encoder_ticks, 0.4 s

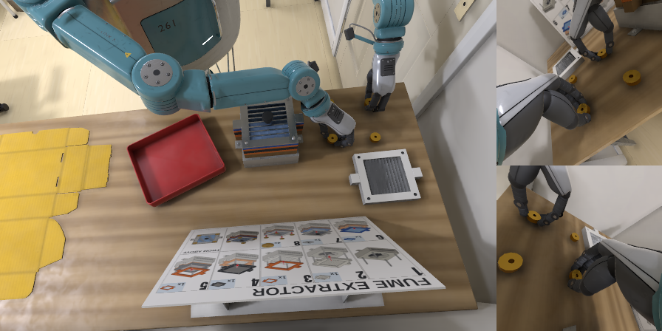R joints 89 -13 -96 54 -127 55 -127, 583 164 15, 0 0 -100, 89 46 0, 16, tips 15 30 124, 24 60 125, 6 63 125. L joints 66 64 -65 99 73 -48 3, 558 315 16, 0 0 -100, -87 49 0, 17, tips 16 -30 124, 23 -63 125, 6 -61 125. Torso joints 225. Base. Camera 782 -166 705, -35 14 -92, 55 83 -9
3063,1895,961,2663,598,2673,598,16,15,30,124,24,60,125,6,63,125,2804,2782,1305,3170,2878,1505,2079,17,16,-30,124,23,-63,125,6,-61,125,225,0,0,2048

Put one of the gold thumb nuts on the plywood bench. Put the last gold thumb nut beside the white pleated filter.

3064,1895,961,2662,598,2673,597,20,15,29,124,24,63,126,7,65,125,2804,2782,1305,3170,2878,1505,2079,21,15,-29,125,23,-65,126,6,-64,125,225,0,0,2048
